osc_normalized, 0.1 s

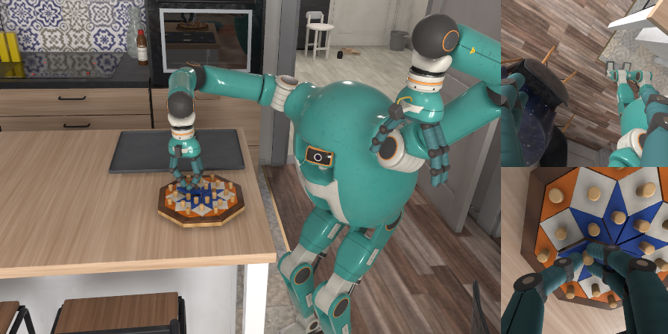R 529 -117 59, -2 3 -100, -63 78 4, 3, tips 0 -10 146, 12 10 147, -12 10 147. L 336 425 321, 0 0 -100, 0 -100 0, 126, tips 0 75 145, 12 -74 147, -12 -74 147. Base. Camera 1018 845 702, -52 -70 -48, -81 58 3

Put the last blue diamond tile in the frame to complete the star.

[0.000, -0.002, -0.020, 0.000, 0.000, 0.000, 1.00, 0.000, 0.000, 0.000, 0.000, 0.000, 0.000, 0.000, 0.000, 0.000, 0.000, 0.000, 0.000, 0.000, 0.000, 0.000, -1.00, 0.000, 0.000, 0.000, 0.000, 0.000, 0.000, 0.000, 0.000, 0.000, 0.000, 0.000, 0.000]
